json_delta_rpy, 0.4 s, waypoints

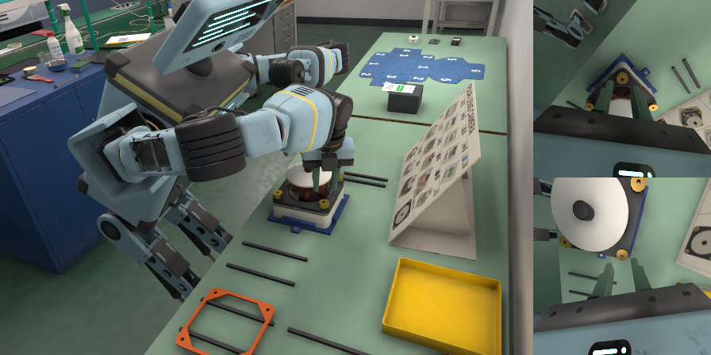R 470 -71 137, -8 10 -99, 93 36 -3, 31. L 345 74 135, 7 -9 -99, 87 49 2, 31. Base. Camera 668 -869 700, -33 77 -55, 93 35 -7

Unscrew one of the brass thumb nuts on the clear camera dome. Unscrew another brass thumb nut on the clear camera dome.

{"right": {"position": {"x": -1.0, "y": -0.4, "z": 0.9}, "rotation": {"roll": 0.0, "pitch": 0.0, "yaw": 0.1}}, "left": {"position": {"x": -0.4, "y": -0.9, "z": -4.1}, "rotation": {"roll": 0.6, "pitch": -0.9, "yaw": -11.2}}, "base": {"forward": 0.2, "left": -0.3, "turn_left": 0.0}}
